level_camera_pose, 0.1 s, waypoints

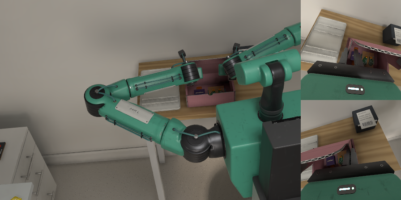R 194 1200 1395, 3 71 71, 100 3 -8, 2. L 9 1200 1390, -1 70 72, 100 -3 5, 20. Base. Camera 1347, -9 69 72, 99 13 0
R548800599503571571600503492002 L502800598499570572600497505020 B500500500

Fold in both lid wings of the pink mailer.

R548800599504570571600503492000 L497793592499577564600497505020 B500501500
